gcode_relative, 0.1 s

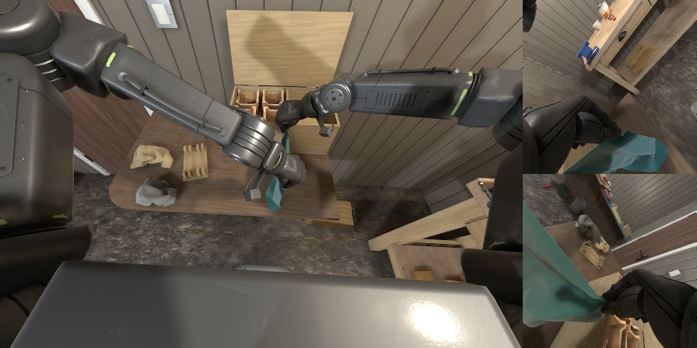R 554 -49 219, 34 5 -94, 9 99 8, 0, tips 12 38 105, 22 40 105, 4 42 105, -9 36 47, -18 35 42. L 348 -47 219, 19 9 -98, -8 99 8, 0, tips 12 -38 105, 20 -37 104, 6 -42 107, -8 -36 47, -18 -35 43. Base. Head 3 57. Camera 124 3 613, 54 3 -84, 5 -100 0

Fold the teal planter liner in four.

T1 G91 G1 X0.1 Y-6.3 Z-5.4 A0.7 B-0.4 C0.0 S0.0
T2 G91 G1 X-0.2 Y-6.4 Z-6.0 A0.5 B-0.4 C0.0 S0.0
